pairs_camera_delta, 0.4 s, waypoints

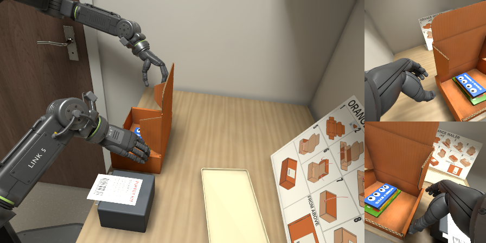R -143 72 696, 1 48 88, 98 15 -9, 81, tips 13 -11 103, 18 89 104, 3 89 106, -10 90 102, -24 88 86. L -97 -131 895, -5 99 16, -100 -6 8, 38, tips 13 -14 104, 17 -65 105, 3 -65 105, -10 -64 102, -23 -66 92. Base. Camera 1442, 7 -79 -60

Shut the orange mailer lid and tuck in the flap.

R: position x=+9 y=+15 z=+28 thumb thumb_x=+0 thumb_y=+0 thumb_z=+1 index index_x=+0 index_y=+0 index_z=+0 middle middle_x=+0 middle_y=+0 middle_z=+0 ring ring_x=+0 ring_y=+0 ring_z=+0 little little_x=+0 little_y=+0 little_z=+0 | L: position x=+55 y=-63 z=-81 rotation rx=-3.0 ry=+2.7 rz=-2.2 grip=-19 thumb thumb_x=+1 thumb_y=-18 thumb_z=-3 index index_x=+0 index_y=+10 index_z=-2 middle middle_x=+0 middle_y=+6 middle_z=-2 ring ring_x=+0 ring_y=+1 ring_z=+0 little little_x=+0 little_y=+0 little_z=+0 | base forward=+0 left=+0 turn_left=+0.0
